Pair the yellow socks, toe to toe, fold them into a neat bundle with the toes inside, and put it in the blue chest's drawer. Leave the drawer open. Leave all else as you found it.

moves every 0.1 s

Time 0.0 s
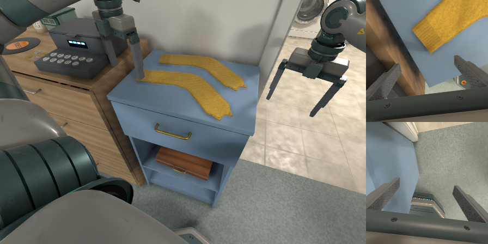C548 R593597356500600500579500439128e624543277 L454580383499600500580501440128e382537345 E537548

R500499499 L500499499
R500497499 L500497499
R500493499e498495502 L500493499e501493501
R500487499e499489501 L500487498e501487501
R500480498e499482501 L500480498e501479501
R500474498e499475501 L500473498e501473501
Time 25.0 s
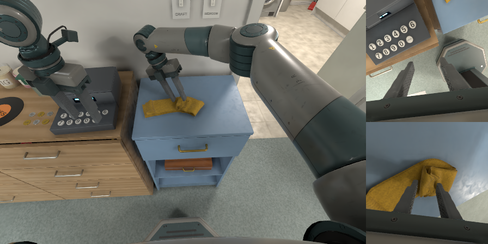C553 R499630380538591487586459469044e545554345 L432598329501600500598499480062e360511287 E497553

R512465496507505516504
R531472491510507523500
R545485485511509527500e619482497
R551504482512509528500
R550522482512510530500
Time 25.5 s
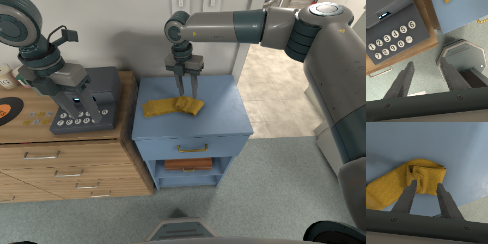C553 R511624377510600499590491458048e577544345 L432598329501600500598499480062e359511288 E497553

R541535483510508526500
R530542487507506519503
R518539491504503511500
R509531495
R504521497
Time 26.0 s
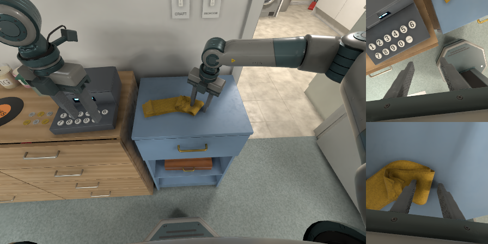C553 R520638374489599507587513452051e605555337 L432598329501600500598499480062e359511287 E497553

hold
hold
hold
hold
R499504500500500502488
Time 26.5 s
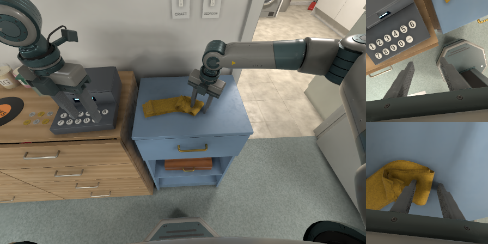C553 R520639374489599507587513452049e606556337 L432598329501600500598499480062e359511288 E497553

R496504501501500503476
R494504503503500505500
R494504503503500506490
R493503504502500505490
R493503503501500503491
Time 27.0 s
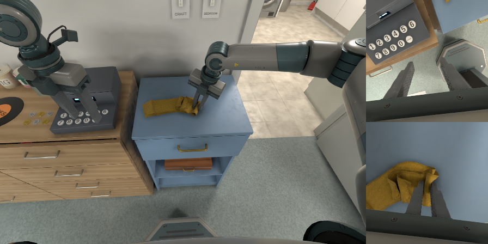C553 R518639375482598510586521453008e607558336 L432598329500600500598500480062e359511288 E497553

R492502504
R492502503
hold
R495502501
R498501501
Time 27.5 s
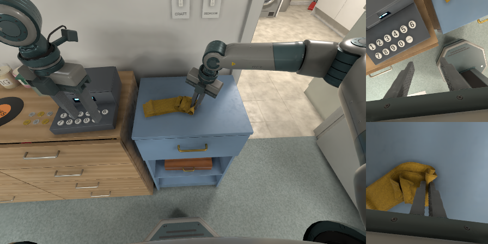C553 R515638376481598510585521453008e606558337 L432598329500600500598500480062e359511288 E497553

R498498500500500499500
R498492499500497498500
R496485498499493496500
R492477496498488493500
R488470494498484491500
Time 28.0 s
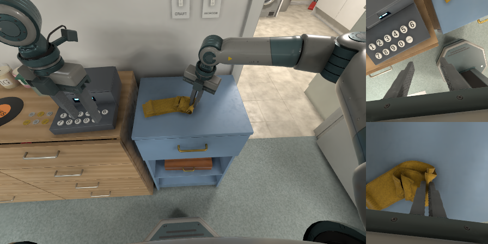C553 R514634376485599508590517459008e603556338 L432598329500600500598500480062e359511287 E497553

R484467493498482490500
R479468491497481490500
R475471491497480490500
R471476490497480489500
R467482490497480489500
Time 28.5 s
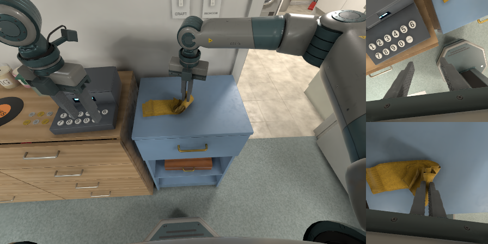C553 R505623373497600502599503483008e589547343 L432598329500600500598500480062e359511287 E497553

R464488490497480489500
R458493493498480492500e439493508
R452499497499479495500e441497505
R448504500500479498500
R447508501501479499500
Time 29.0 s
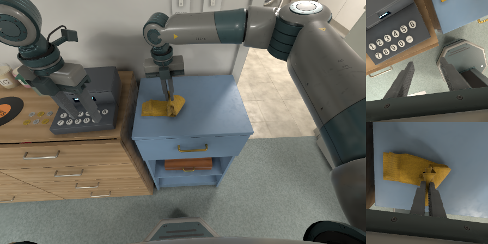C553 R488622372506600500599494510008e567544346 L432598329500600500598500480062e360511287 E497553

R447513502501479499500
R448517502501479500500
R451522502501480500500
R456525502501481500500
R464525502501483500500
